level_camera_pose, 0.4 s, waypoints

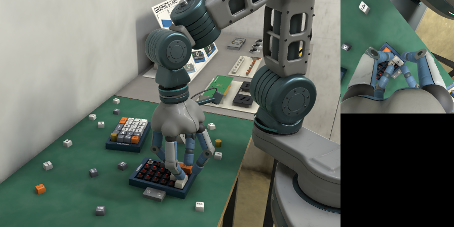R 36 469 661, 14 99 -6, -36 0 -93, 32, tips 0 -26 157, 26 0 157, 0 25 157, -25 0 157. Base. Camera 530, 1 46 89, 100 -1 0
R509617415514599494464500407032t500500500i500500500m500500500r500500500 B500500500

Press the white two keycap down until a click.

R509620416516599494463500407033m500501500r499500500
